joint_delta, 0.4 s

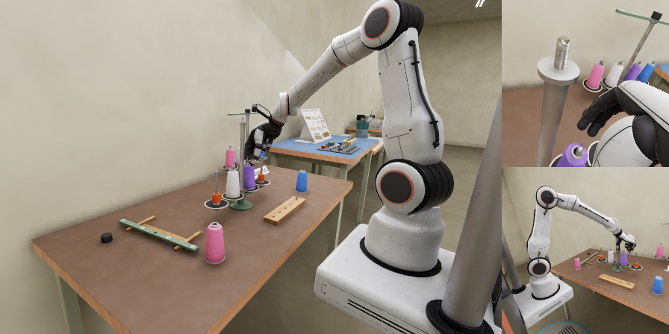R joints 21 12 109 14 20 -1, 682 -172 201, 19 25 -95, 82 -58 1, 61, tips 21 24 177, 34 107 178, 9 107 178, -14 57 86, -31 57 77. Torso joints 438. Base. Camera -11 640 458, 62 -73 -27, -76 -65 3

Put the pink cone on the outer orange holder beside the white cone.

R474411547307544711501t500500500i500501500m500501500r500500505l501499505 B500500500
